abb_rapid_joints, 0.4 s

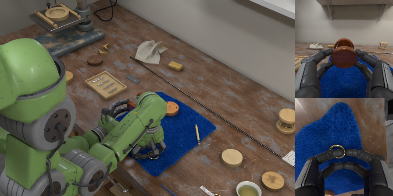R joints -14 -17 59 55 153 109 4, 484 -60 4, 7 16 -98, -91 42 0, 3, tips 18 -7 131, 18 12 131, -18 6 131, -18 -6 131. L joints -38 -18 10 84 60 53 7, 530 67 88, 99 10 3, 10 -100 0, 53, tips 19 35 146, 18 -34 146, -18 -34 146, -18 36 146. Torso joints 832. Camera -135 -772 1040, 50 58 -64, 75 -66 0
T_ROB_R: MoveAbsJ [-14.3,-17.1,58.5,54.8,152.7,109.0,4.4], vmax, fine, tool0;
T_ROB_R: g_MoveTo 3.3;
T_ROB_R: Set_thumb [18.4,-7.0,130.9];
T_ROB_R: Set_index [18.4,12.3,130.6];
T_ROB_R: Set_middle [-18.4,6.4,131.4];
T_ROB_R: Set_ring [-18.4,-6.4,131.4];
T_ROB_L: MoveAbsJ [-37.9,-17.6,10.3,84.0,59.8,53.1,6.8], vmax, fine, tool0;
T_ROB_L: g_MoveTo 52.8;
T_ROB_L: Set_thumb [18.7,35.2,145.8];
T_ROB_L: Set_index [18.4,-33.6,145.5];
T_ROB_L: Set_middle [-18.4,-34.3,145.9];
T_ROB_L: Set_ring [-18.4,36.2,145.9];
Set_torso [831.9];

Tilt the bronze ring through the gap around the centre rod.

T_ROB_R: MoveAbsJ [-14.2,-17.1,58.4,54.7,152.9,109.0,4.5], vmax, fine, tool0;
T_ROB_R: g_MoveTo 0.0;
T_ROB_R: Set_thumb [18.4,-4.1,128.4];
T_ROB_R: Set_index [18.4,6.1,127.5];
T_ROB_R: Set_middle [-18.4,-1.0,126.7];
T_ROB_R: Set_ring [-18.4,1.0,126.7];
T_ROB_L: g_MoveTo 37.8;
T_ROB_L: Set_thumb [18.7,1.2,133.8];
T_ROB_L: Set_index [17.4,12.4,125.5];
T_ROB_L: Set_middle [-19.4,11.6,125.9];
T_ROB_L: Set_ring [-19.4,-11.9,125.9];
